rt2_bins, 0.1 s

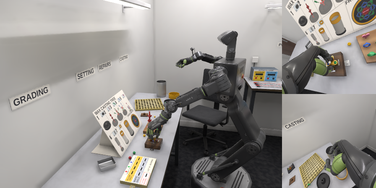R 508 -96 320, 28 77 -57, 94 -35 -1, 8, tips 18 30 106, 18 64 107, 6 43 74, -10 40 66, -21 39 59. L 228 724 59, -2 0 -100, -74 -67 1, 15, tips 16 -32 124, 24 -62 125, 6 -62 125, -10 -41 66, -21 -39 59. Base. Camera -376 1607 697, 59 -74 -32, -79 -61 -3

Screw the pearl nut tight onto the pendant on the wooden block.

0 128 128 128 128 128 128 233 128 128 128 128 128 128 128 128 128 128 128 128 128 128 128 128 128 128 128 127 147 217 128 128 128 128 128 128 128 128 128 128 128 128 128 128 128 128 128 128
